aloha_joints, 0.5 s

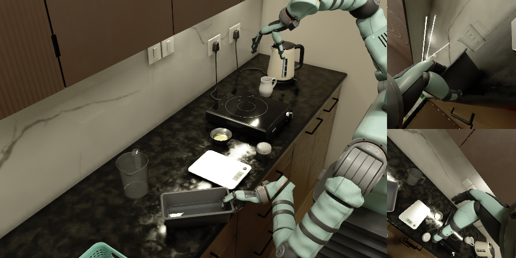R joints 148 39 -91 81 -101 104 -142, 404 38 549, -1 0 -100, 100 0 -1, 81, tips 13 -10 103, 18 89 104, 3 90 105. L joints 16 33 -54 115 4 -134 140, 406 247 33, 44 41 -80, -59 -54 -60, 28, tips 13 -19 104, 18 -60 105, 4 -60 105. Torso joints 318. Camera -65 1087 1023, 49 -67 -56, -82 -58 -2
[0.279, 0.578, -0.939, 2.011, 0.076, -2.335, 2.445, 0.35, 0.013, -0.019, 0.104, 0.018, -0.060, 0.105, 0.004, -0.060, 0.105, 2.590, 0.679, -1.594, 1.407, -1.765, 1.818, -2.472, 1.00, 0.013, -0.010, 0.103, 0.018, 0.089, 0.104, 0.003, 0.090, 0.105, 0.318]

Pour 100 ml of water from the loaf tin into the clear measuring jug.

[0.279, 0.578, -0.939, 2.011, 0.076, -2.335, 2.445, 0.17, 0.013, -0.025, 0.104, 0.018, -0.050, 0.105, 0.004, -0.051, 0.105, 2.590, 0.679, -1.594, 1.408, -1.765, 1.818, -2.472, 1.00, 0.013, -0.010, 0.103, 0.018, 0.089, 0.104, 0.003, 0.090, 0.105, 0.318]
